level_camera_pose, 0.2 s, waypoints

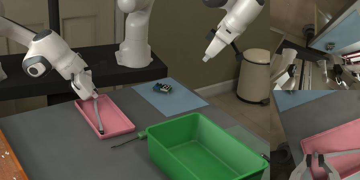R -122 750 1369, 61 79 6, 10 0 -99, 14. L 305 648 1514, -46 87 20, -41 0 -91, 80. Camera 799, 2 47 88, 100 -3 0
R470688592561579506510500401014 L576662628454587520459500409080

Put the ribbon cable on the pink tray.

R467681593561579506510500401054 L576662629454587520459500409080
